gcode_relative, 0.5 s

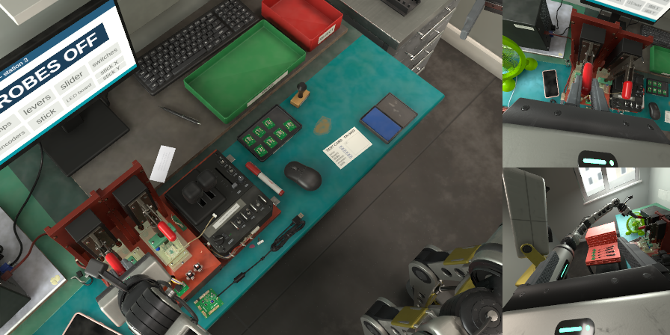R 308 -107 1373, -23 97 -10, 97 22 -14, 110. L 528 577 1134, 66 0 -75, 0 -100 0, 17. Camera 222 544 1997, 31 -29 -91, -69 -72 0

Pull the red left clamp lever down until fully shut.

T2 G91 G1 X-8.3 Y0.3 Z-46.6 A0.3 B6.3 C0.2 S0.0
